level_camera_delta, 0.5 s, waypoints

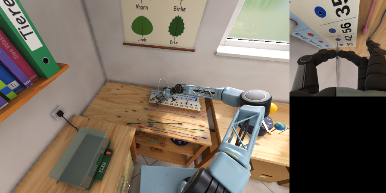R 138 847 829, -58 71 39, -55 1 -84, 4, tips 0 -16 159, 30 95 177, 0 11 161, -30 95 176. Base. Camera 934, 0 72 70, 100 0 0

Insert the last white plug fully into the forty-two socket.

R500509499503498502496t500516490i500500500m500475483r500500500 B500500500
